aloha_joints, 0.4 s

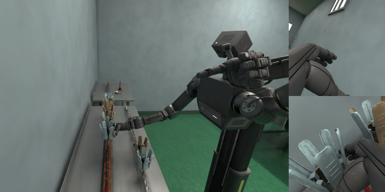R joints 18 28 -30 86 -25 -33 139, 646 -222 217, 76 53 -37, 57 -82 0, 81, tips 12 -16 100, 17 94 102, 3 96 102, -11 96 99, -24 93 82. L joints 20 137 -6 136 -148 74 -3, 449 420 731, 98 16 -15, 9 -91 -40, 81, tips 13 10 103, 18 -89 104, 3 -90 105, -11 -90 102, -24 -88 86. Torso joints 858. Base. Camera 635 658 757, -21 -93 -31, -98 20 7
[0.354, 2.400, -0.104, 2.381, -2.580, 1.288, -0.060, 1.00, 0.013, 0.010, 0.103, 0.018, -0.089, 0.104, 0.003, -0.090, 0.105, -0.011, -0.090, 0.102, -0.024, -0.088, 0.086, 0.314, 0.491, -0.526, 1.502, -0.439, -0.571, 2.431, 1.00, 0.012, -0.016, 0.100, 0.017, 0.094, 0.102, 0.003, 0.096, 0.102, -0.011, 0.096, 0.099, -0.024, 0.093, 0.082, 0.858, 0.000, 0.000, 0.000]

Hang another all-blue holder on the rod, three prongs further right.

[0.354, 2.400, -0.103, 2.380, -2.579, 1.288, -0.061, 1.00, 0.013, 0.010, 0.103, 0.018, -0.089, 0.104, 0.003, -0.090, 0.105, -0.011, -0.090, 0.102, -0.024, -0.088, 0.086, 0.322, 0.482, -0.526, 1.487, -0.441, -0.568, 2.428, 0.99, 0.012, -0.007, 0.104, 0.017, 0.079, 0.105, 0.003, 0.086, 0.105, -0.011, 0.084, 0.102, -0.024, 0.081, 0.089, 0.858, 0.000, 0.000, 0.000]
